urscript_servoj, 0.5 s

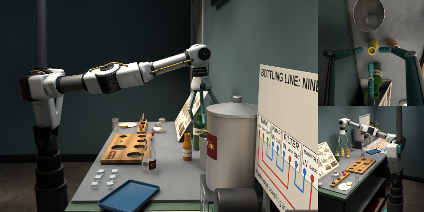R joints 100 24 -69 31 -109 100 38, 782 -267 166, 10 -1 -99, -84 54 -9, 47, tips 0 -30 200, 26 15 199, -26 15 199. Torso joints 288. Base. Camera 615 -1458 481, -2 98 -19, 100 2 -2
servoj([1.7538, 0.4157, -1.2029, 0.5441, -1.9046, 1.7486, 0.6640])
rq_move(187)
set_thumb([0.000, -0.030, 0.200])
set_index([0.026, 0.015, 0.199])
set_middle([-0.026, 0.015, 0.199])
set_torso([0.288])
set_base([0.000, 0.000, 0.0000])

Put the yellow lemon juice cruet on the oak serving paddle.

servoj([1.7123, 0.4427, -1.2042, 0.5936, -1.8989, 1.7231, 0.6843])
rq_move(200)
set_thumb([0.000, -0.024, 0.200])
set_index([0.022, 0.013, 0.199])
set_middle([-0.022, 0.013, 0.199])
